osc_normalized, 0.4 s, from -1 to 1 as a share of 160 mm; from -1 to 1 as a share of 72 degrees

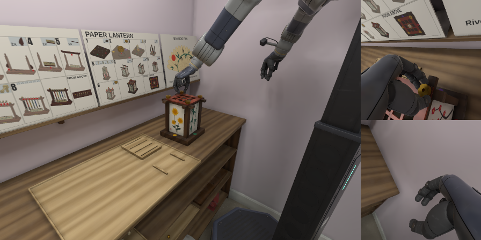R 303 -199 327, 0 0 -100, 83 -56 0, 34, tips 15 23 125, 24 71 126, 6 71 125, -10 40 67, -21 39 60. L 567 158 233, -1 0 -100, -40 -92 0, 17, tips 15 -30 124, 24 -63 126, 6 -63 125, -10 -40 60, -21 -40 55. Base. Camera -255 693 498, 76 -49 -41, -53 -85 3

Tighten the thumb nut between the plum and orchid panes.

[-0.001, 0.005, 0.001, 0.000, 0.000, 0.000, 0.30, 0.000, 0.000, 0.000, 0.000, 0.000, 0.000, 0.000, 0.000, 0.000, 0.000, 0.000, 0.000, 0.000, 0.000, 0.000, -0.001, 0.002, -0.004, -0.006, 0.002, -0.607, 0.96, 0.004, -0.021, -0.008, -0.003, 0.008, -0.005, -0.002, 0.008, -0.006, 0.000, -0.006, -0.007, -0.003, -0.005, -0.017, 0.000, 0.000, 0.000]
